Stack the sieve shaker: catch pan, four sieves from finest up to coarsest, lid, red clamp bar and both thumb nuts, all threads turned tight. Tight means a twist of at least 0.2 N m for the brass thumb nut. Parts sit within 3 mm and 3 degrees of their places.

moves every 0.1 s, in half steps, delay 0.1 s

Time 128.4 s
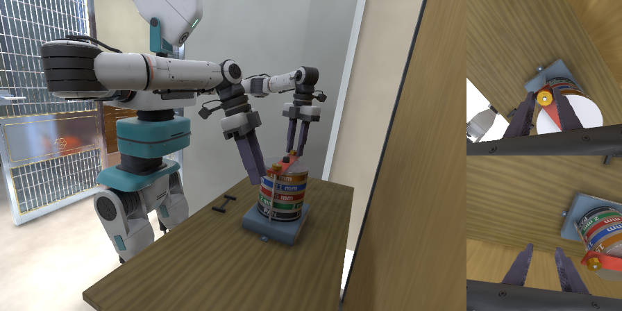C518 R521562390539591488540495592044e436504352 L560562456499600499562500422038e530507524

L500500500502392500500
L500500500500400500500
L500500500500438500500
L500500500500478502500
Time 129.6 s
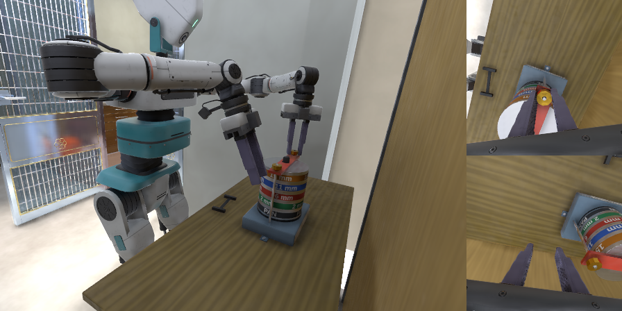C518 R521562390539591488540495592044e436504352 L560562456499600500600501498028e530507524

L500500500500586500500
L500500500498604498500
L500500500498606498500
L500500500498606498500
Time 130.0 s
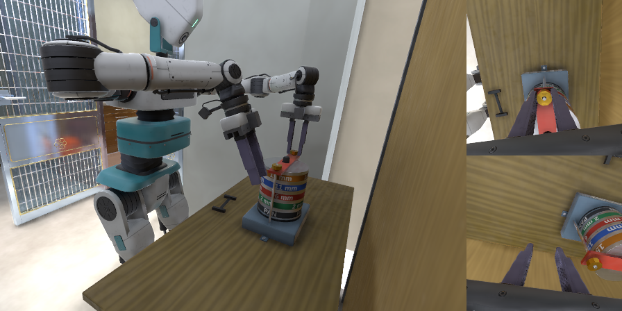C518 R521562390539591488540495592044e436504352 L560562456499600500585501448028e530507524

L498500500498606500500
L498500500498606500500
L498500500498608500500
L498500500498608500500
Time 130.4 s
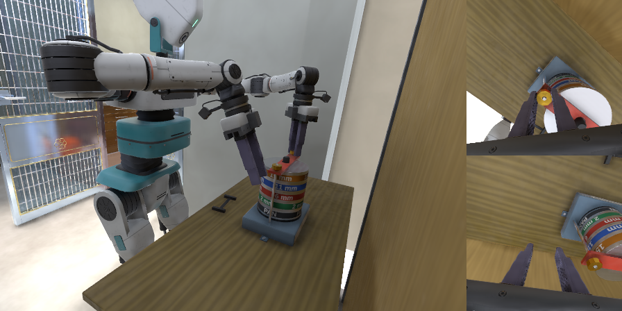C518 R521562390539591488540495592044e436504352 L560562456500600501522501403028e530507523

L498500502498608500500
L498500502498606500500
L498500502498606502500
L498500502498608502500
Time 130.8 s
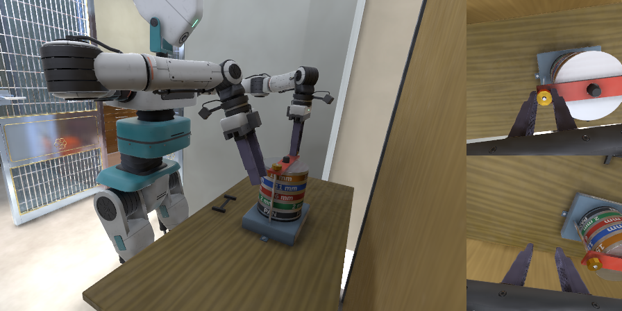C518 R521562390539591488540495592044e436504352 L560562455500600501445501417028e530506523

L498502502498608502500
L498502502498606502500
L499502504498606502500
L499502504498606502500
